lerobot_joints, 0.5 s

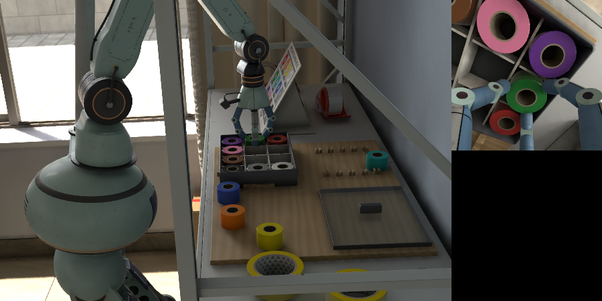R joints -8 13 125 -2 35 -70, 363 54 61, 0 0 -100, 18 98 0, 49, tips 0 -33 146, 28 16 146, -28 16 146. Torso joints 281. Base. Camera -1 -1599 736, 15 91 -39, 98 -19 -5
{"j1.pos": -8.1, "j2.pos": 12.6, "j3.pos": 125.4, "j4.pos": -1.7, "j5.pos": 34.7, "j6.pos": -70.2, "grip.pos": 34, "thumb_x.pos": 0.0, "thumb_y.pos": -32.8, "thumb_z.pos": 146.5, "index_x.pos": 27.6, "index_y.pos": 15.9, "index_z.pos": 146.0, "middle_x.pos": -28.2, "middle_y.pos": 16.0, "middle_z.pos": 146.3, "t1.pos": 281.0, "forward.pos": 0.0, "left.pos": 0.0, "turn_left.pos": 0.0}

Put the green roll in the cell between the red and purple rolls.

{"j1.pos": -8.1, "j2.pos": 12.6, "j3.pos": 125.5, "j4.pos": -1.6, "j5.pos": 34.6, "j6.pos": -70.2, "grip.pos": 41, "thumb_x.pos": 0.0, "thumb_y.pos": -37.4, "thumb_z.pos": 146.6, "index_x.pos": 31.1, "index_y.pos": 18.2, "index_z.pos": 146.4, "middle_x.pos": -31.8, "middle_y.pos": 18.2, "middle_z.pos": 146.7, "t1.pos": 281.1, "forward.pos": -0.1, "left.pos": -0.1, "turn_left.pos": 0.0}
